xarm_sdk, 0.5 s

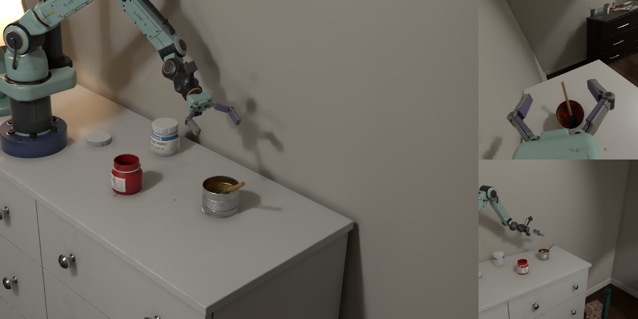R 540 134 196, 92 -19 -33, -20 -98 0, 92. Camera 1645 -959 936, -61 64 -46, 71 70 3
arm.set_servo_cartesian([539.5, 133.7, 196.2, -179.2, -70.7, -12.4])
arm.set_gripper_position(847)

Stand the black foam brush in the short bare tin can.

finish()
